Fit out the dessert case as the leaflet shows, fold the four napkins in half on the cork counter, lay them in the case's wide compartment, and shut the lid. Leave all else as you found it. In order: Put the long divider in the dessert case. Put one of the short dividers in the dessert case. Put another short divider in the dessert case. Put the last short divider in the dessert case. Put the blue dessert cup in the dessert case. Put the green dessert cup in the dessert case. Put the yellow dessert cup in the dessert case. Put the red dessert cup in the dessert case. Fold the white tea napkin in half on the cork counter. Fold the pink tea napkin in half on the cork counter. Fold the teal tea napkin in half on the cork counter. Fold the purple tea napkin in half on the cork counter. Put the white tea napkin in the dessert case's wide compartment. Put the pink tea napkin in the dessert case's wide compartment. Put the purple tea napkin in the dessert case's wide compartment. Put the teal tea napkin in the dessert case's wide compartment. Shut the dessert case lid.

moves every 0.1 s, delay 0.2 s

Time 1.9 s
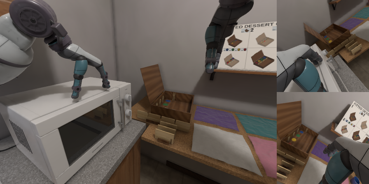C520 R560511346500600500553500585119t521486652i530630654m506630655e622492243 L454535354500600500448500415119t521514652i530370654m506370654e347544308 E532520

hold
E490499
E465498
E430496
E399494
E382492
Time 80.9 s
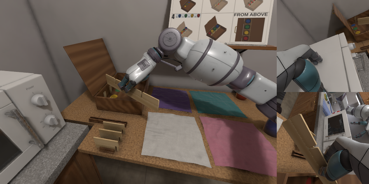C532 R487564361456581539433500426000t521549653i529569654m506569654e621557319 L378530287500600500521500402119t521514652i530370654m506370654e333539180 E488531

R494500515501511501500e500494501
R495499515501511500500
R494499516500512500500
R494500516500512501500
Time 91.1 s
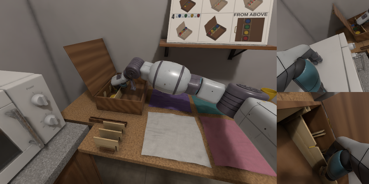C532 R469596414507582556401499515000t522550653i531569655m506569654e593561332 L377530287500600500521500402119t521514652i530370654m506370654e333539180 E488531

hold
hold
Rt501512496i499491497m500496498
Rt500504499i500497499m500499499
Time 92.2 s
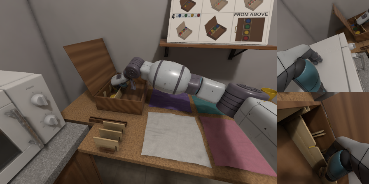C532 R469595414507582556401499515004t522547654i531571655m506571654e593561332 L378530287500600500521500402119t521514652i530370654m506370654e333539180 E488531

Rt500493500i499504500m500504500
hold
hold
hold
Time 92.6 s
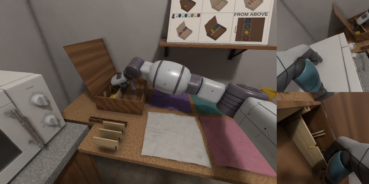C532 R469596414507582556401499515018t522539653i531578654m505578654e593561332 L378530287500600500521500402119t521514652i530370654m506370654e333539180 E488531

hold
R500498500
R500494499
R500489498
R499485497
R499483497
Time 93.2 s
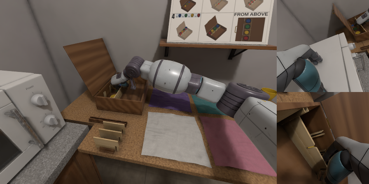C532 R469595414507582556401499515020t522537653i530578655m505578654e593560332 L378530287500600500521500402119t521514652i530370654m506370654e333539180 E488531

R499482497
R500481496
R501480493500501500500t500502500i500498500m500499500
R503479488498503501500t500503500i500499500
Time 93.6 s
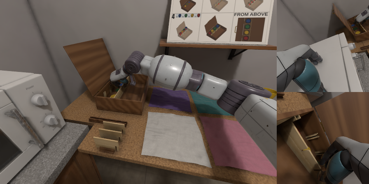C532 R469588413507582556401499515020t522537653i530578655m505578654e593558333 L378530287500600500521500402119t521514652i530370654m506370654e333539180 E488531

R506478483497505501500t500507499i500496499m500498500e507486499
R508477479496507500500t500501500i500499500m500501500
R509477477496508500500m500499500
R507481476495508501500
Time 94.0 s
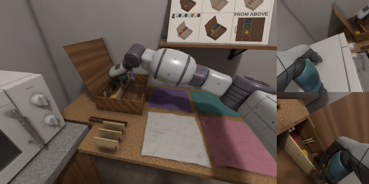C532 R470580408509584554402498518016t522540653i530576654m506577654e594554333 L378530287500600500521500402119t521514652i530370654m506370654e333539180 E488531

R506484477495509502500
R505490479494510503500
R504495480494512504500
R502499481494513505500
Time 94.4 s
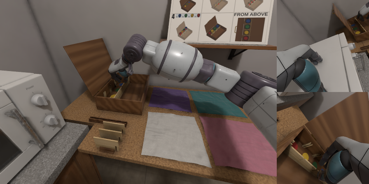C532 R474571398513587548404498530016t522540653i530576655m506577654e597549332 L377530287500600500521500402119t521514652i530370654m506370654e333539180 E488531

R502500481494513505500
R502500481494512505500e503499499
R502499481494512506500
R502499481494512506500
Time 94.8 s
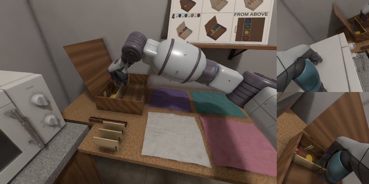C532 R475570389515592537412495548016t522540653i530576655m506576654e598550332 L378530287500600500521500402119t521514652i530370654m506370654e333539180 E488531

R503500481494512505500
R502500481494512505500
R502500481494513505500
R502500481494513505500
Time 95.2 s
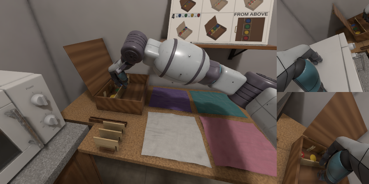C532 R476570381512596527422493563016t522540653i530576655m506576654e599550331 L378530287500600500521500402119t521514652i530370654m506370654e333539180 E488531

R502500481494512505500
R502500481494512506500e502500499
R503500481494512506500
R503499481494513505500
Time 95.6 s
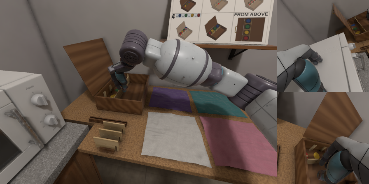C532 R477570373509598518434493575016t522540653i530576655m506576654e600552331 L378530287500600500521500402119t521514652i530370654m506370654e333539180 E488531

R503500480493513505500
R502500480493512505500
R503501480494512505500
R502502481495512505500
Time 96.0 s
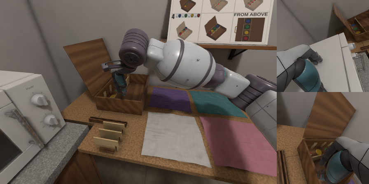C532 R478570364502600507451495587016t522540653i530576655m506576654e600552331 L378530287500600500521500402119t521514652i530370654m506370654e333539180 E488531

R501504481496513506500
R498507480497513506500e496505501
R497509479498513505500e494505502
R495510479498513505500e492507502
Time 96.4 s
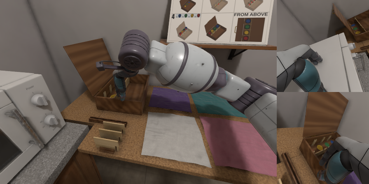C532 R478572356495600500468498595016t522540653i530576655m506576654e600555330 L377530287500600500521500402119t521514652i530370654m506370654e333539180 E488531

R495511480499514506500e491510502
R495512480499514506500e490509502
R495514479499513505500e491502503
R494511479499513505500e492491505
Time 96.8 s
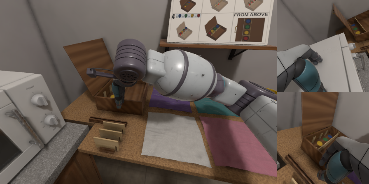C532 R476576347486599500487498599016t522540653i530576655m506576654e598558331 L377530287500600500521500402119t521514652i530370654m506370654e333539180 E488531

R495511479499513505500e492487505
R495511480499513505500e491486505
R495510482500512505500e491485505
R496509485500509504500e492487504
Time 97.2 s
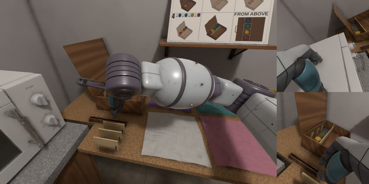C532 R474580339480598502503499600016t522540653i530576655m506576654e594556332 L378530287500600500521500402119t521514652i530370654m506370654e333539180 E488531

R498505490499506502500e494490503
R499502495499503501500e496494501
R500501499
hold
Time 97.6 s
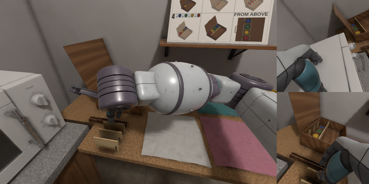C532 R473583333474596505518500598016t522540653i530576655m506576654e591551334 L378530287500600500521500402119t521514652i530370654m506370654e333539180 E488531

hold
hold
R500500502 B499500500
R500500504 B497501500
R501500506 B495502500
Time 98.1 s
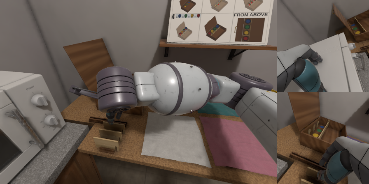C532 R472584333474596505518500598016t522540653i530576655m506576654e591551334 L378530287500600500521500402119t521514652i530370654m506370654e333539180 E488531

R502499507 B492504500
R502499509 B490504500
R502499511 B488505500
R502500513 B487505500
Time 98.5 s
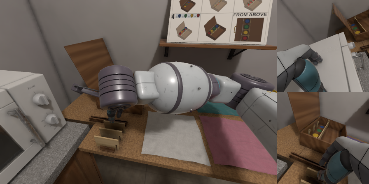C532 R473584335474596505518500598016t522540653i530576655m506576654e592552333 L377530287500600500521500402119t521514652i530370654m506370654e333539180 E488531

R503500515 B486506500
R503500515 B486506500
R504500515e507497497 B485506500
R503500516e507496498 B485506500
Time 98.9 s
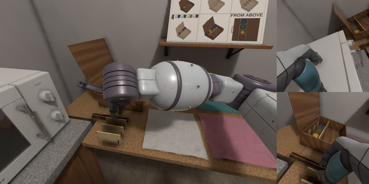C532 R474584341474597505518500598016t522540653i530576655m506576654e594552333 L377530287500600500521500402119t521514652i530370654m506370654e333539180 E488531

R503499516 B485506500
R503500515 B486506500
R503500514 B486505500
R503501512 B488505500
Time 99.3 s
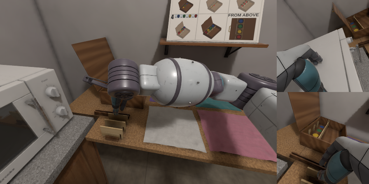C532 R475583347474597505518500598016t522540653i530576655m506576654e597551331 L377530287500600500521500402119t521514652i530370654m506370654e333539179 E488531

R502500511 B490504500
R501500509 B492504500
R501500507 B493503500
R501500505
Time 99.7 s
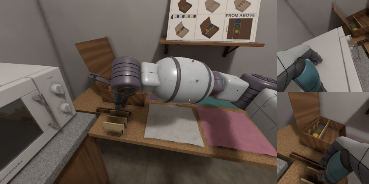C532 R476583353474596505518500598016t522540653i530576655m506576654e599551331 L378529287500600500521500402119t521514652i530370654m506370654e333539180 E488531

B498500500
hold
hold
hold
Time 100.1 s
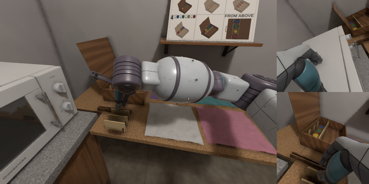C532 R476583354474596505518500598016t522540653i530576655m506576654e600551331 L378529287500600500521500402119t521514652i530370654m506370654e333539180 E488531

hold
hold
hold
R500501500500500499500
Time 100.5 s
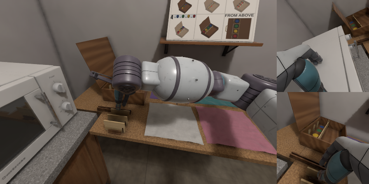C532 R476583354474596505518500598016t522540653i530576655m506576654e600551331 L378529287500600500521500402119t521514652i530370654m506370654e333539180 E488531

R499503499500500498500
R498504498499500497500
R497504498499500497500
R498504498499500497500
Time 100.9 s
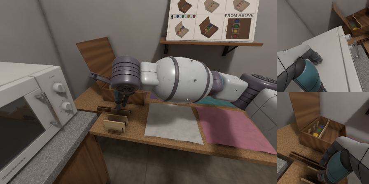C532 R476584354476597505518499598016t522540653i530576655m506576654e599551331 L378529287500600500521500402119t521514652i530370654m506370654e333539180 E488531

R499506499
R500506499
R500506499
R500506500
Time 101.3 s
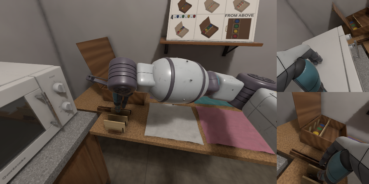C532 R476586353479598504518500598016t522540653i530576655m506576654e597551332 L378529287500600500521500402119t521514652i530370654m506370654e333539180 E488531

R500506500
R500506500
R500506500
R500507500
